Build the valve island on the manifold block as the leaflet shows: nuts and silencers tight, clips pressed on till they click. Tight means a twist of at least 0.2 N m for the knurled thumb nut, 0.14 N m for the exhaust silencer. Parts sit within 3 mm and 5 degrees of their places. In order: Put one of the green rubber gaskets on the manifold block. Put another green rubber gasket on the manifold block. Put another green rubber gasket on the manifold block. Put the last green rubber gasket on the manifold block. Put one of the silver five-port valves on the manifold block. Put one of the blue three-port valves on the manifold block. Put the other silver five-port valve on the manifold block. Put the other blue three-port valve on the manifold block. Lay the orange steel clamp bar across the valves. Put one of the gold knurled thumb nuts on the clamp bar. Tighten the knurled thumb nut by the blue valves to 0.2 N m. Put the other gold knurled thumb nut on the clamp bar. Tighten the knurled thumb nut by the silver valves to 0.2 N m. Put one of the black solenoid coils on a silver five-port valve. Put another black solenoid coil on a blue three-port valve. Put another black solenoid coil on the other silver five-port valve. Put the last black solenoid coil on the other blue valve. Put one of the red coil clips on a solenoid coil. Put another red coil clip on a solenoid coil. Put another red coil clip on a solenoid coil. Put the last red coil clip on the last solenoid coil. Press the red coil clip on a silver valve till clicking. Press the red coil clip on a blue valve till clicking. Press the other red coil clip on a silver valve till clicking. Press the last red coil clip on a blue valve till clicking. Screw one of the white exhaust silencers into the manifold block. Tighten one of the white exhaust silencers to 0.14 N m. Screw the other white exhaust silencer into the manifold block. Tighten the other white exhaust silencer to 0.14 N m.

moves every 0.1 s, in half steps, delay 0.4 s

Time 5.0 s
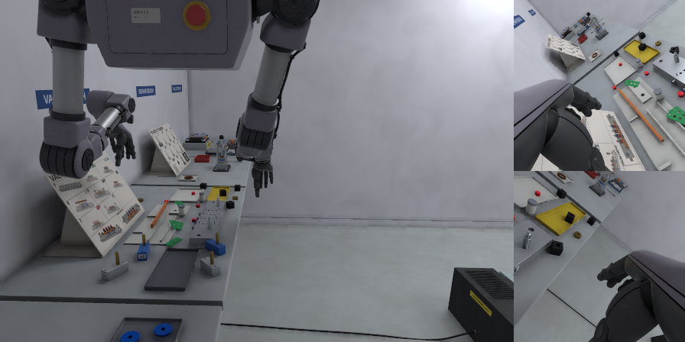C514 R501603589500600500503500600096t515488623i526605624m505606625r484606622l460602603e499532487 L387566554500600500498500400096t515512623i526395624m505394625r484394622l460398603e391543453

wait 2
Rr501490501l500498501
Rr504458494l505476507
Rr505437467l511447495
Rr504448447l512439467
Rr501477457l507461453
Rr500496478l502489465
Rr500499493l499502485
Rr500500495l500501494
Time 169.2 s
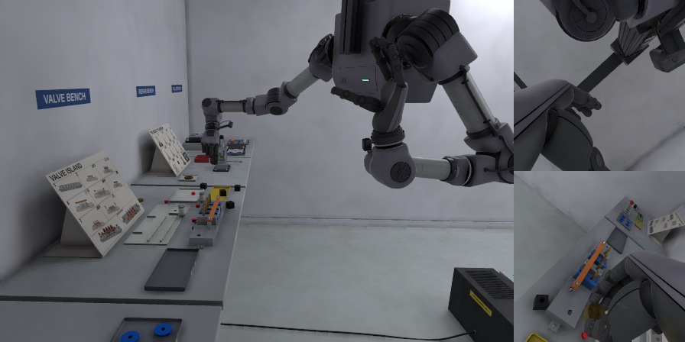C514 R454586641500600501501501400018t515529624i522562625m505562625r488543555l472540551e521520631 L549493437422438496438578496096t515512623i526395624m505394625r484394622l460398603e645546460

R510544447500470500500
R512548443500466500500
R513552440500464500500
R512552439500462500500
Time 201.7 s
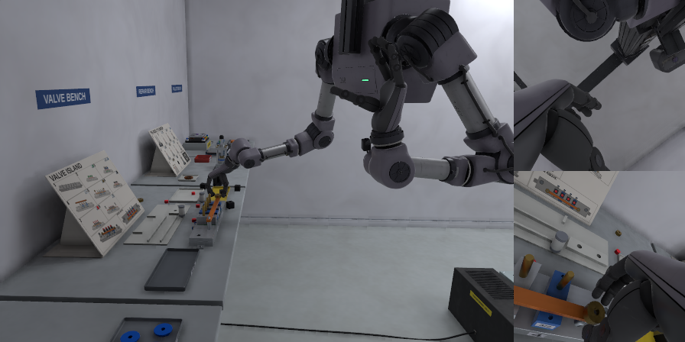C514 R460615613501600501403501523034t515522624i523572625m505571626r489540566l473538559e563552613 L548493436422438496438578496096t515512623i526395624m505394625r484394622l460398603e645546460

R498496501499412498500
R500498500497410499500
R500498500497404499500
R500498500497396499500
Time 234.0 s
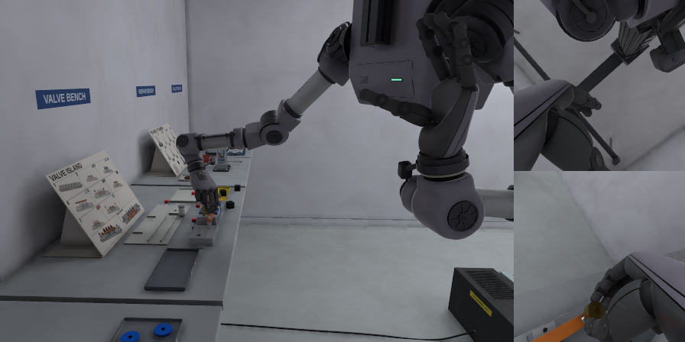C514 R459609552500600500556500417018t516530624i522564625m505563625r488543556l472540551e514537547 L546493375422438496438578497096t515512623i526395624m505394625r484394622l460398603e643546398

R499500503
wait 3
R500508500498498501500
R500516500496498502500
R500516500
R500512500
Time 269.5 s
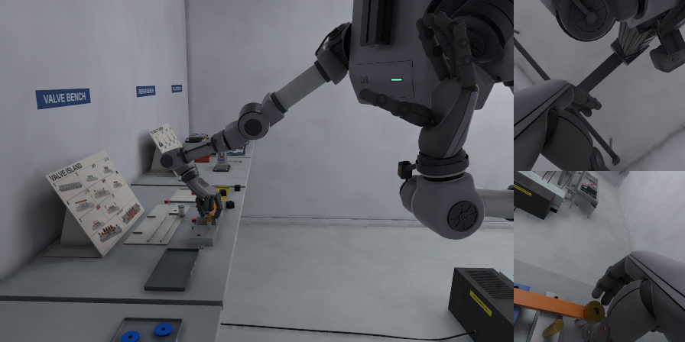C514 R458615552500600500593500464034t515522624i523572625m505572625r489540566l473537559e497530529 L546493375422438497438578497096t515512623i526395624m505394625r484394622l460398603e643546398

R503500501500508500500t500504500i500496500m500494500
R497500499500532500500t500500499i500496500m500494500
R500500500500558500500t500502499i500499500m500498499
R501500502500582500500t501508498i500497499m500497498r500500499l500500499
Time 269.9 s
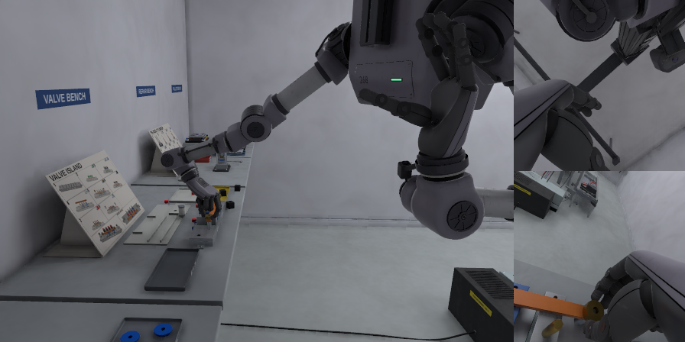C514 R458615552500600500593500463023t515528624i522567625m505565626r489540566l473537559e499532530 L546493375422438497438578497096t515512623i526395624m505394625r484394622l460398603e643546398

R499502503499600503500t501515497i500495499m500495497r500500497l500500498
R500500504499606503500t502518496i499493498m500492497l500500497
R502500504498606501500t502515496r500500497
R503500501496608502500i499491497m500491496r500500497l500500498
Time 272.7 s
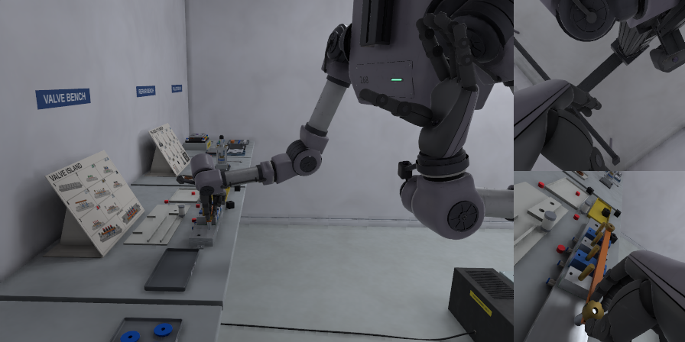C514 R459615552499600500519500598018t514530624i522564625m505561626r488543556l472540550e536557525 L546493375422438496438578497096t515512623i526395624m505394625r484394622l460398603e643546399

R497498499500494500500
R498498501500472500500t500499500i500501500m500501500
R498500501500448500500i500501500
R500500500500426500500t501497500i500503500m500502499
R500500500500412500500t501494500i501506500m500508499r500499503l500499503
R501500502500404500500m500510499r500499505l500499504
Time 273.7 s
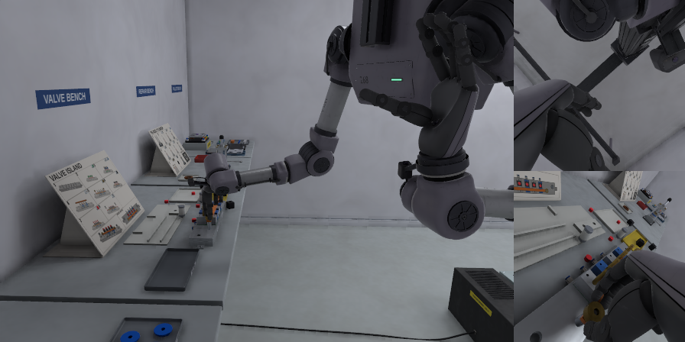C514 R458615552500600500466500594028t515525624i522569625m505567625r488543556l472540551e549559532 L546493375422438497438578497096t515512623i526395624m505394625r484394622l460398603e643546398

R501500502498406501500l500499502
R500498500498406501500r500499501
R501498502497408499500
R499500503497410499500
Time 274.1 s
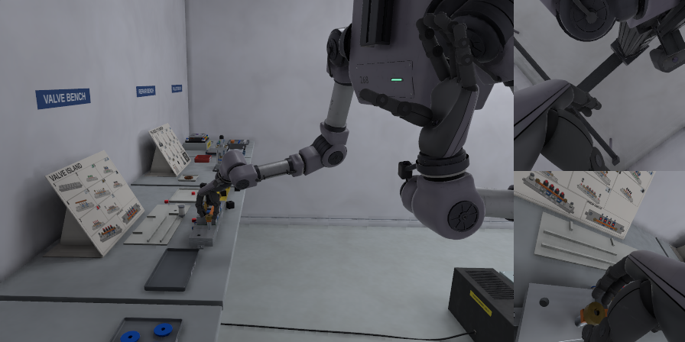C514 R458615551501600501411500546035t515522624i523572625m505572625r489541563l473538557e561554548 L546493375422438497438578497096t515512623i526395624m505394625r484394622l460398603e643546398

R499500503497412499500
R500498500497422499500
R498498501497438499500
R500500500498462496500
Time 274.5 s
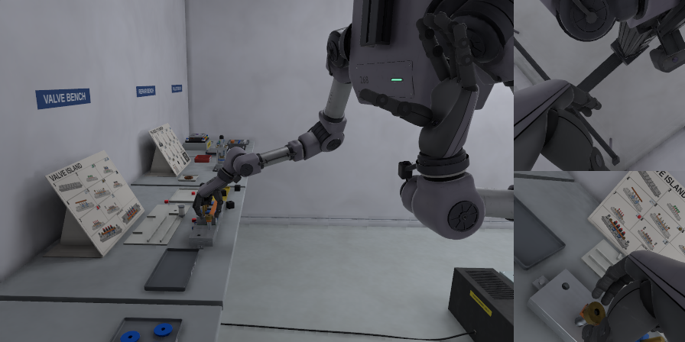C514 R459615551500600502403500477035t515522624i523572625m505572625r489540566l473537559e560544564 L546493375422438497438578497096t515512623i526395624m505394625r484394622l460398603e643546398

R499502498498486496500
hold
hold
R501502502500500500500
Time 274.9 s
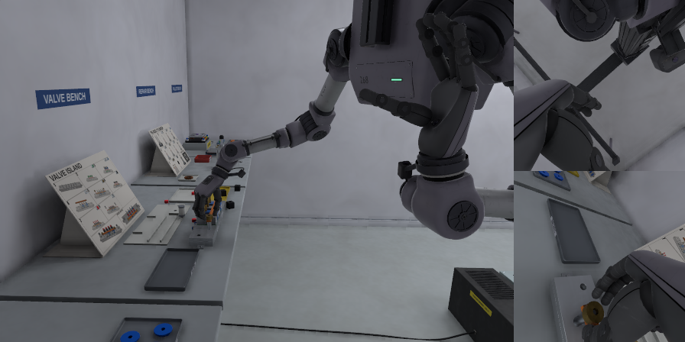C514 R458615552499600501431500428035t515522624i523572625m505572625r489540566l473537559e549537569 L546493375422438497438578497096t515512623i526395624m505394625r484394622l460398603e643546398

hold
Rt500501500i500499500
Rt500505500i500496500m500496500
R500500500497500499500i500495500m500495500
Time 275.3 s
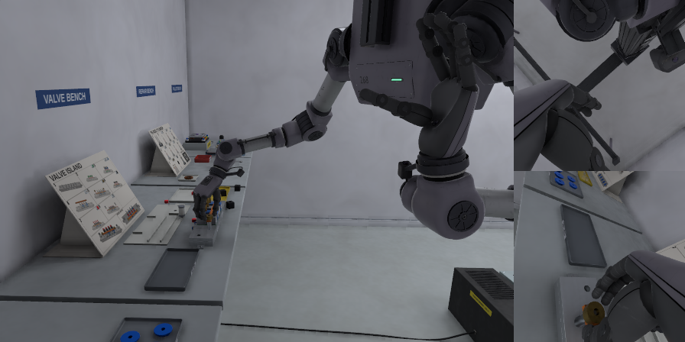C514 R458615552500600500436500423035t515522624i523572625m505572625r489540566l473537559e547537569 L546493375422438497438578497096t515512623i526395624m505394625r484394622l460398603e643546398

Rt500505500i500495500
Rt500505500i500495500m500495500
Rt500505500i500495500m500495500
R499500498500502500500t501500500i500495500m500495500
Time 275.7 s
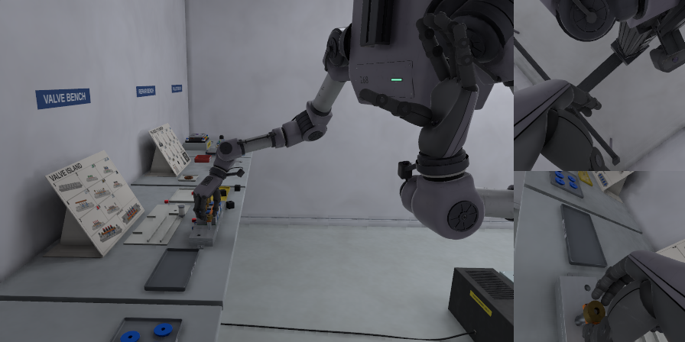C514 R458616552500600500436500423030t515525624i522569625m505570625r489540566l473537559e547537569 L546493375422438497438578497096t515512623i526395624m505394625r484394622l460398603e643546398

Rt500499500i500500499m500495500
R499500498m500495500
Rt501512497i499494498m500497498
Rt502525492i499487497m500492496r500500497l500500498
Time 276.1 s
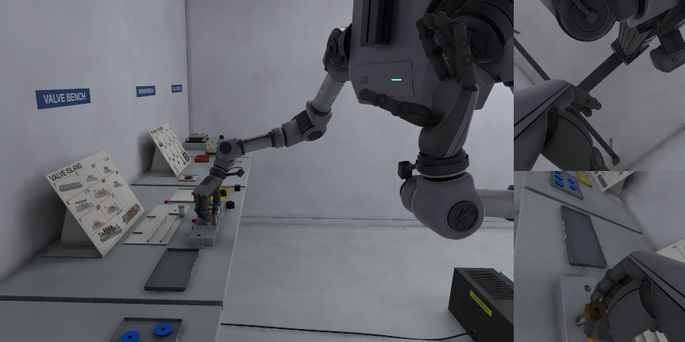C514 R458616552500600499436500423021t515528625i522565626m505564625r489540566l473537559e547537569 L546493375422438497438578497096t515512623i526395624m505394625r484394622l460398603e643546398

R500500500500510500500t502526491m500492495
R500500500500524500500t503528490i499486496m500489495r500500497l500500497
R500500500500538500500t504531488i499484495m500488494r500500497
R497500499500550500500t505531487i499484494m500487494l500500498
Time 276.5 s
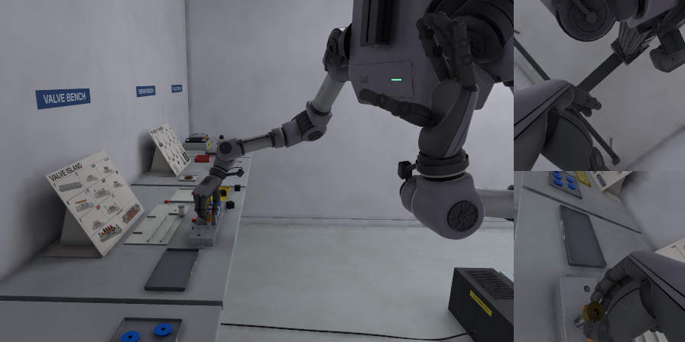C514 R458616551500600499435500424020t515527625i522563625m505561625r489540566l473537559e547537569 L546493375422438497438578497096t515512623i526395624m505394625r484394622l460398603e643546398

R498500501502556499500t506528489i499486495m500489495r500500497l500500498
R498500501502556499500t508532487i499484494m500487494r500501497l500500498
R498500501501558502500t508529489i499486495m500488495l500501498
R498500501501558502500t509532487i499484494m500487494r500501498l500501498
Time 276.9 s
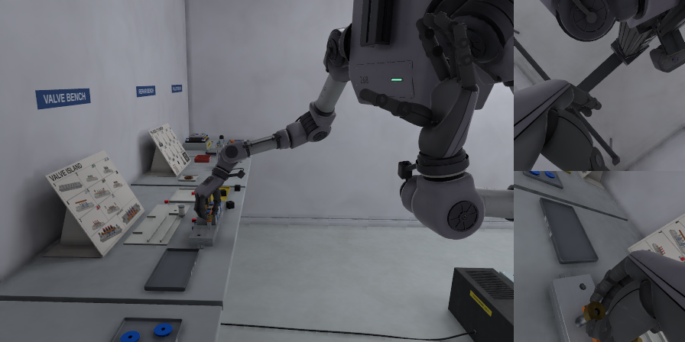C514 R458616552501600499420500440017t512529624i522562625m505561625r489540561l473537556e551538569 L546493375422438497438578497096t515512623i526395624m505394625r484394622l460398603e643546398

R499500503502558499500t509536484i499483493m500485492r500501498l500501498
R499500503502558499500t511537483i498482493m500484492l500501498
R499500503503560501500t512537483r500501499
R500500504503558501500t514537483r500501499l500501499
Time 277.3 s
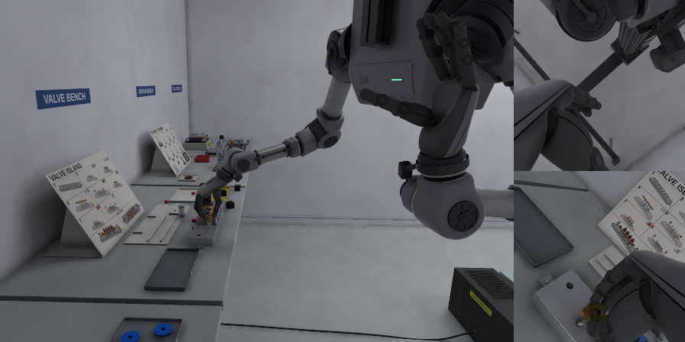C514 R458616551500600499402500479017t511529624i522562625m505561625r488541558l473538554e558543565 L546493375422438497438578497096t515512623i526395624m505394625r484394622l460398603e643546398

R500500504500548500500t515537483r500501499l500501499
R500500504500536500500
R501500502502522499500t517538483
hold
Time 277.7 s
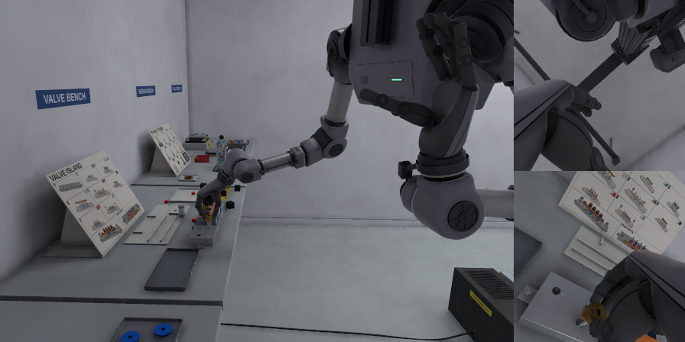C514 R458616551500600499402500522016t508530624i522561625m505561625r488542556l473539551e562549556 L546493375422438496438578497096t515512623i526395624m505394625r484394622l460398603e643546399

Rt520538482m500482491
hold
Rt517536485i499484494m500484492
Rt510517496i499493498m500492497
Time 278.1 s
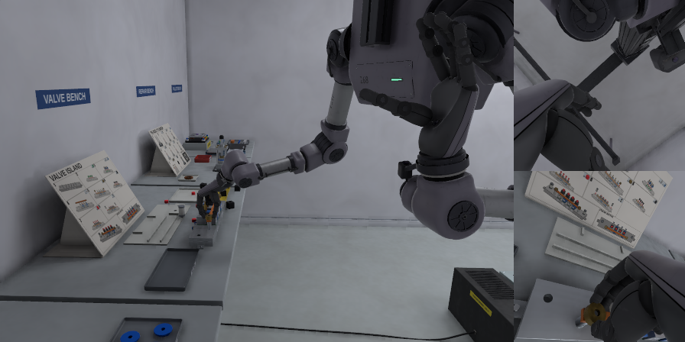C514 R458616552500600500409500542016t506530623i522560625m505562625r488543556l472540551e561553550 L546493375422438497438578497096t515512623i526395624m505394625r484394622l460398603e643546399

R504500503t500499500i500501500m500500501
Rm500501500
R505500502499500498500
R504500498499482498500t500499500i500499499m500501499
R504500498500456500500t500498500i500500499m500502500
R503500501500432500500t502494500i500503499m500506500r500499502l500499501
R503500501500416500500t505493501i501508500m500510500r500499505l500499504
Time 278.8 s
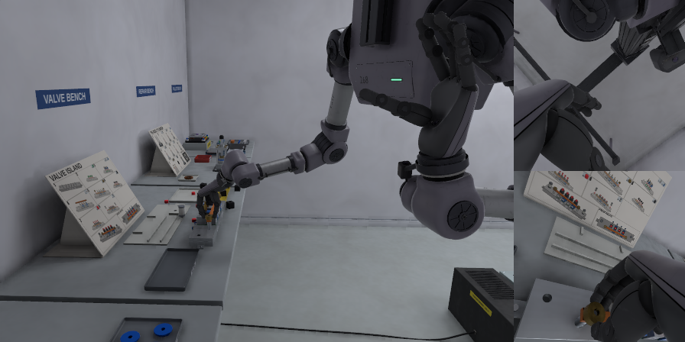C514 R458616552500600500410500543020t506529624i522563625m505563626r488543556l472540551e561553549 L546493375422438497438578497096t515512623i526395624m505394625r484394622l460398603e643546398

R500498500498420501500t507495501i501508500m500508500r500497506l500499505
R497498499498434501500t506498501i500505501m500502500r500498506l500500506
R497496499498460501500t504500500i500500501r500499505l500499505
R499496498498484501500i500498500r500500504
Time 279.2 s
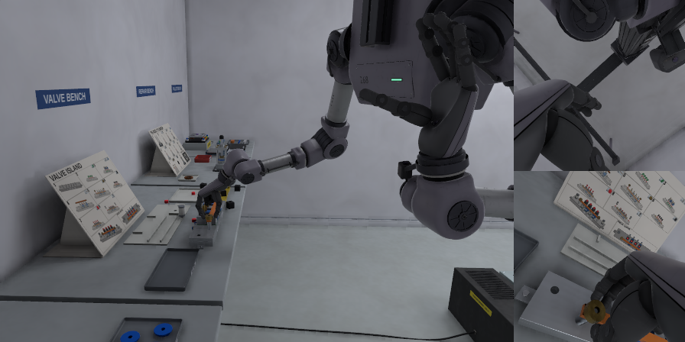C514 R459616552501600500401501513025t506526624i522566625m505566626r488543556l472540551e562549556 L546493375422438497438578497096t515512623i526395624m505394625r484394622l460398603e643546398

R502500499l500499502
Rt501500500
Rt501501500i500499500m500499500
Rt501504500i500496500m500496500
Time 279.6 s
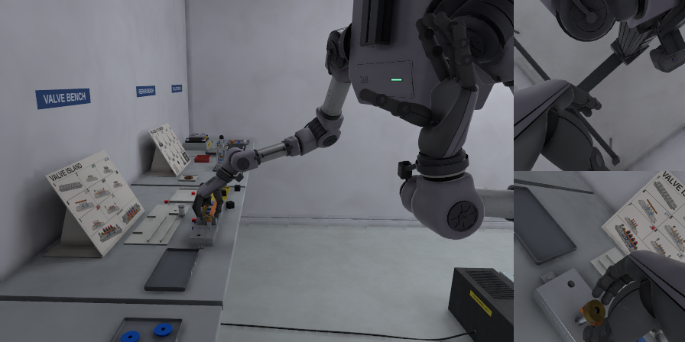C514 R458615552500600500406500467036t513522625i523573626m505572625r489540563l473539557e558542566 L546493375422438497438578497096t515512623i526395624m505394625r484394622l460398603e643546398

R498500501t500505500m500495500
Rt500505500i500495500m500495500
R497500499t500504500i500495500m500495500
Rt500504500i500495500m500495500
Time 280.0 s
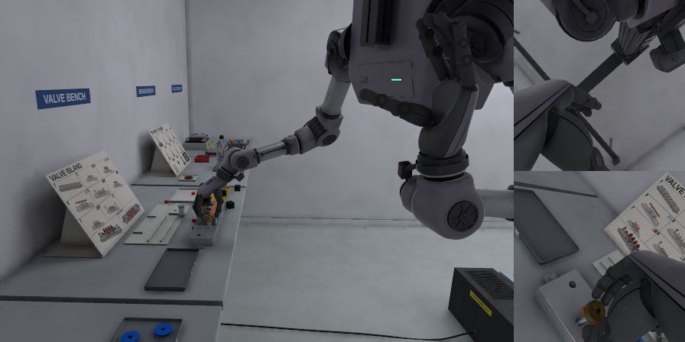C514 R459616552500600500406500465033t515522624i523571625m505571625r489540566l473538559e558541566 L546493375422438497438578497096t515512623i526395624m505394625r484394622l460398603e643546398

Rt500499500i500497500m500495500
R500500500499502498500i500501500m500494500
Rt500505499i500497499m500498499
R500500500t502520494i499490497m500493496r500500498l500500498
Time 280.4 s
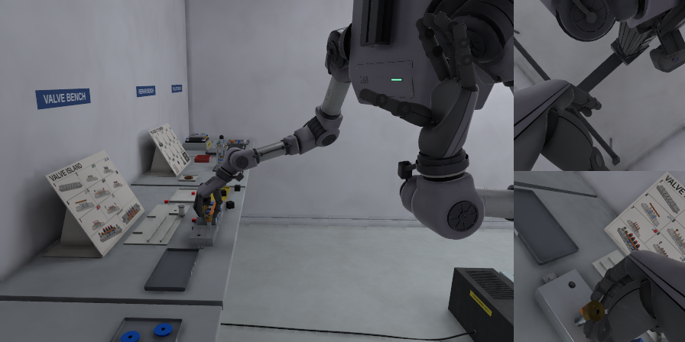C514 R458616552500600500406500465023t515527625i522565625m505564625r489540566l473538559e557541566 L546493375422438497438578497096t515512623i526395624m505394625r484394622l460398603e643546398

Rt503528490i499486496m500490494r500500497
R497500499501506502500t503525491i499487496l500500497
R497500499501514502500t503527490i499486495m500488494r500500497
R498500501500530500500t504529489i499485495r500500497l500500498
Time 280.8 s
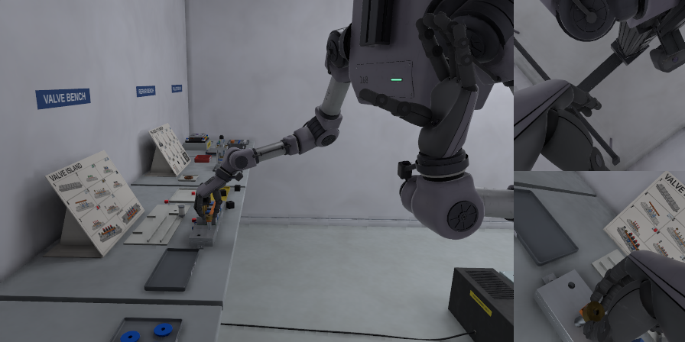C514 R458615552501600499406500466021t515527624i522564625m505562626r489540566l473538559e557541566 L546493375422438497438578497096t515512623i526395624m505394625r484394622l460398603e643546398

R498500501500546500500t505533486i499483493m500486493l500500498
R498500501502556499500t506536484i498481493m500485493r500500497l500500498
R498500501502558499500l500501498
R499498503501558502500t510536484i499483494r500501497l500501498
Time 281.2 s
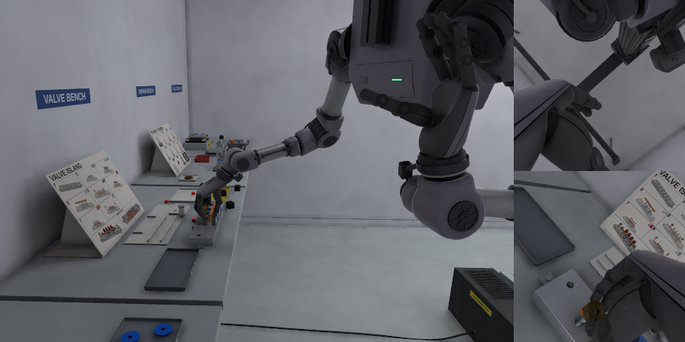C514 R458616552500600499403500474017t514530624i522563625m505560624r489540562l473538556e558542565 L546493375422438497438578497096t515512623i526395624m505394625r484394622l460398603e643546398

R499500503501558502500t513536483l500501498
R500500504502546499500
R501498502502528499500t516536484m500484492r500501499l500501498
R501500502502516499500t518536484m500483491
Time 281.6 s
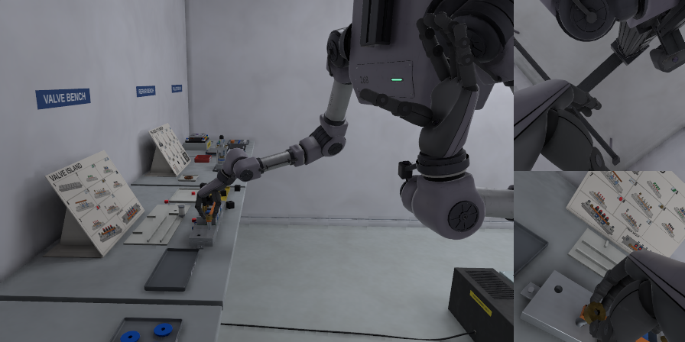C514 R458616552501600499401501515015t508530623i522561625m505561625r489540559l473538554e561548557 L546493375422438496438578497096t515512623i526395624m505394625r484394622l460398603e643546399

Rt520536484m500482491r500501499l500501499
hold
Rt522537483r500501499
Rt518535486i499486495m500484492
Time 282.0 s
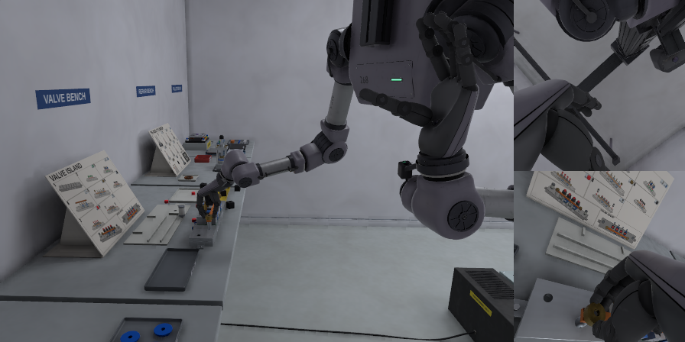C514 R458616552500600500409500542015t505531623i522560625m505562625r488541557l472539551e561553550 L546493375422438496438578497096t515512623i526395624m505394625r484394622l460398603e643546399

Rt510516496i499494498m500492497
Rt499500500i500500499m500499500r500499501
Rt500499500i500501500m500501500
hold
Rt501499500i500499500m500502500
Rt501498500i500501500m500502500
R500500500t502494500i500505500m500506500r500500501l500499501
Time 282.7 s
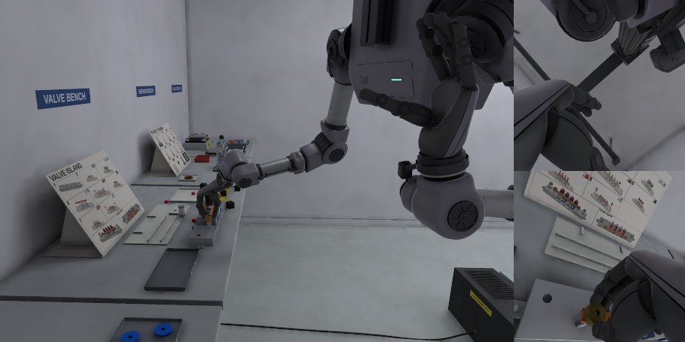C514 R458616552500600500409500542017t504530623i522561625m505562625r488543556l472540551e561553549 L546493375422438497438578497096t515512623i526395624m505394625r484394622l460398603e643546398

Rt506492501i501510500m500508500r500499505l500499504
Rt507494501r500498506l500499504
Rt507498501i500504500r500498506l500499505
Rr500500505l500499504
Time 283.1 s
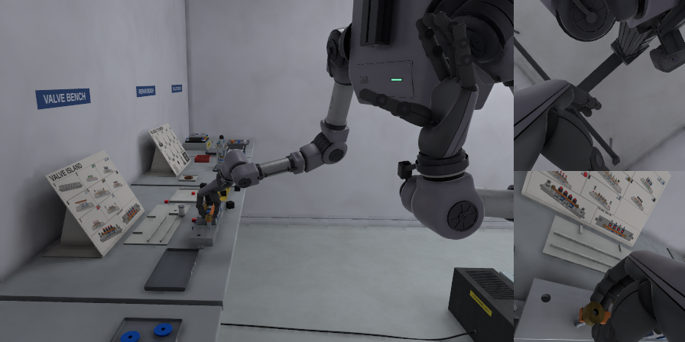C514 R458616552500600500410500543021t505528623i522564625m505564626r488542556l472540551e561553549 L546493375422438497438578497096t515512623i526395624m505394625r484394622l460398603e643546398

Rt503501500i500499500l500499504
R500480500
R500456500500498500500r500500501
R501458497500488500500
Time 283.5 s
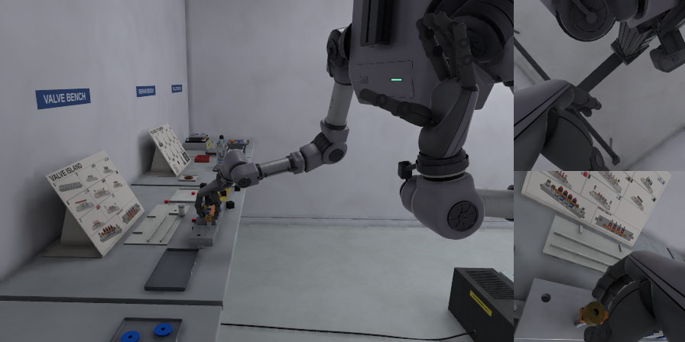C514 R458616552500600500410500543036t513521624i523573625m505571626r489540563l473538556e561553549 L546493375422438497438578497096t515512623i526395624m505394625r484394622l460398603e643546398

R501478493500474500500
R502494487499466498500
R502498487497464499500
R500498488498462501500
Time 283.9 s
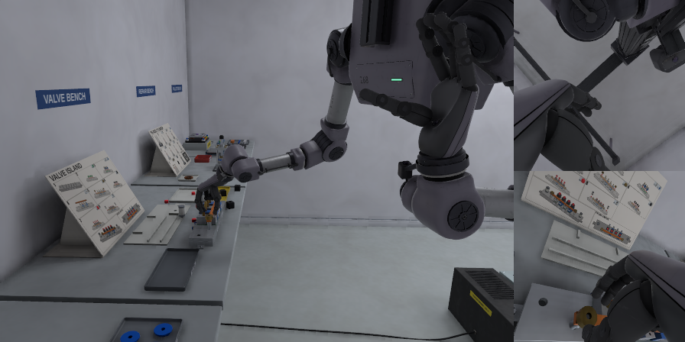C514 R458610552500600500409500542035t515522624i523572625m505572626r489540566l473538559e561552552 L546493375422438497438578497096t515512623i526395624m505394625r484394622l460398603e643546398

R503500489500464500500
R502500487500464500500
R502500487498464501500
R501500490498464501500
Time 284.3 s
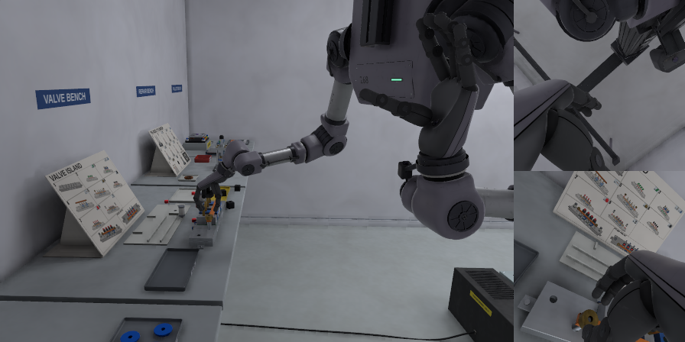C514 R458608550501600500402501517035t515522624i523572625m505572626r489540566l473538559e562548558 L546493375422438497438578497096t515512623i526395624m505394625r484394622l460398603e643546398

R503500489500464500500
R502498487500464500500
R502498487497464499500
R500500488497462499500
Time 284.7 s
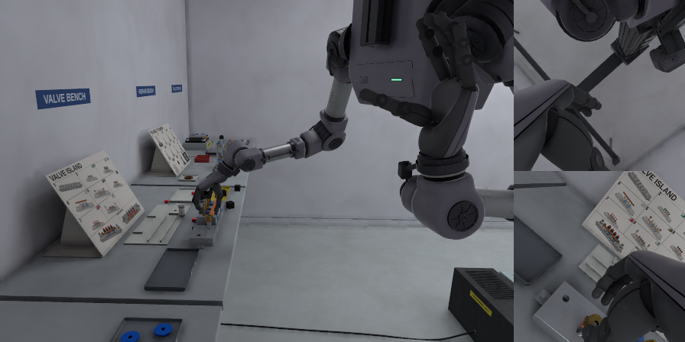C514 R459608547500600500401500490035t515522624i523572625m505572626r489540566l473538559e562544563 L546493375422438497438578497096t515512623i526395624m505394625r484394622l460398603e643546398

R500500488500464500500
R502500487500464500500
R503500489499464498500
R501498490500464500500
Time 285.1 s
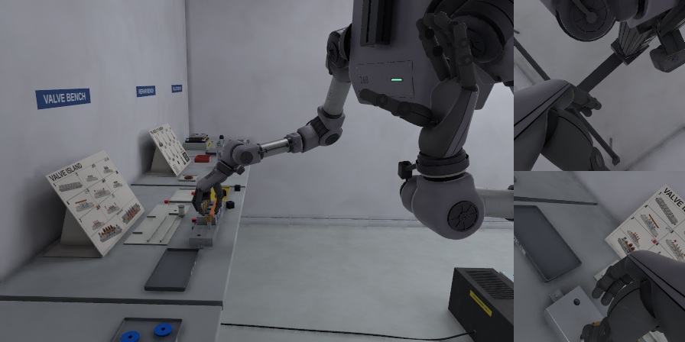C514 R460608544500600500407500462035t515522624i523572625m505572626r489540566l473538559e560541567 L546493375422438497438578497096t515512623i526395624m505394625r484394622l460398603e643546398

R503498489500464500500
R506500490499464498500
R510500492497464499500
R512498493498464501500
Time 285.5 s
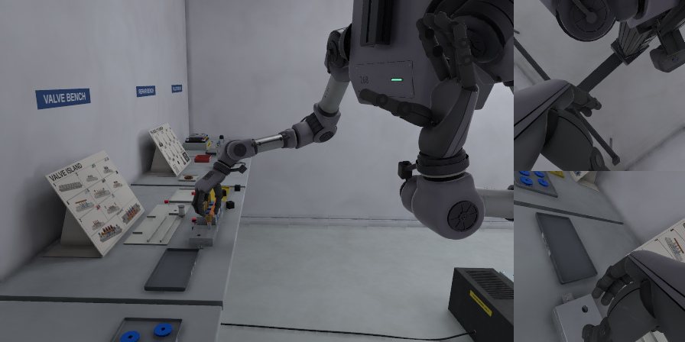C514 R460608542500600500421500438035t515522624i523572625m505572626r489540566l473538559e556538569 L546493375422438497438578497096t515512623i526395624m505394625r484394622l460398603e643546398

R519500497500464500500
R519500497500464500500
R519500497499464498500
R519500497499464498500
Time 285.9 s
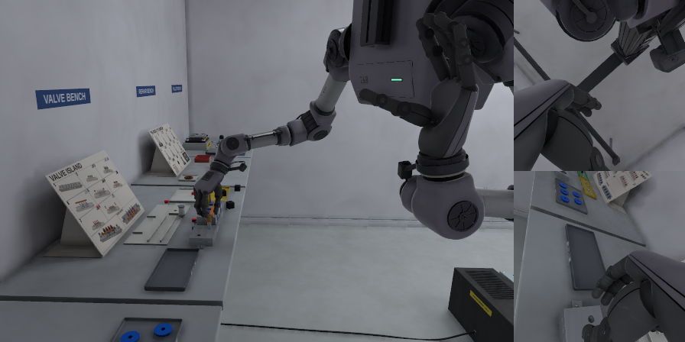C514 R462608539500600499441500419035t515522624i523572625m505572626r489540566l473538559e551537570 L546493375422438497438578497096t515512623i526395624m505394625r484394622l460398603e643546398

R520500496500464500500
R519500497500464500500
R519500497499464498500
R518500495499464498500
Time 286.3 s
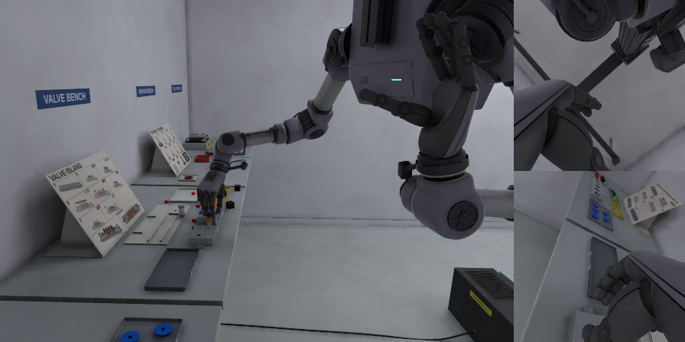C514 R466608539500600499466500406035t515522624i523572625m505572626r489540566l473538559e548536570 L546493375422438497438578497096t515512623i526395624m505394625r484394622l460398603e643546398

R519500497502464499500
R520500496502464499500
R520500496500464500500
R519500497500464500500
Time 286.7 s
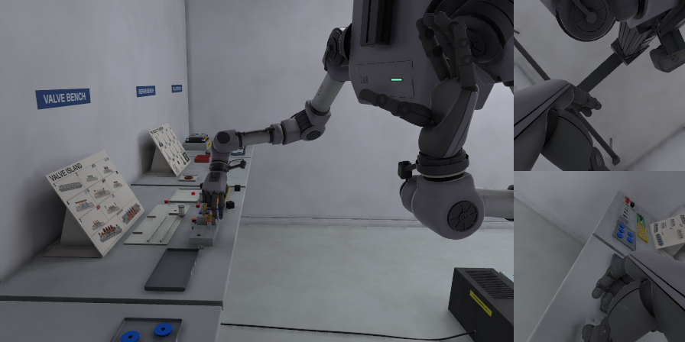C514 R470608538500600499493499400035t515522624i523572625m505572626r489540566l473538559e546537569 L546493375422438497438578497096t515512623i526395624m505394625r484394622l460398603e643546398

R519500497499466498500
R519500497499464498500
R519500497500464500500
R516500496500468500500
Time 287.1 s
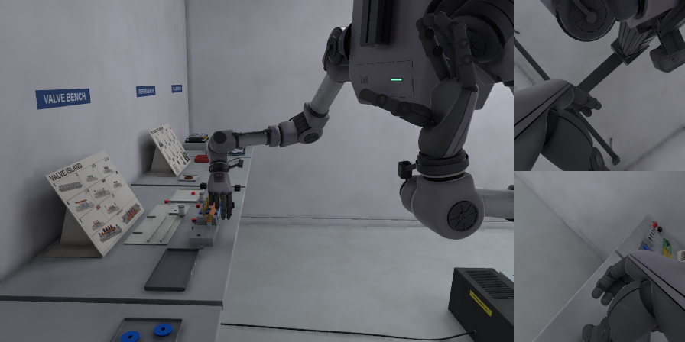C514 R475608537500600500521500402035t515522624i523572625m505572626r489540566l473538559e544539566 L546493375422438496438578497096t515512623i526395624m505394625r484394622l460398603e643546399

R514500497502474499500
R510500497502484499500
R504500498
hold
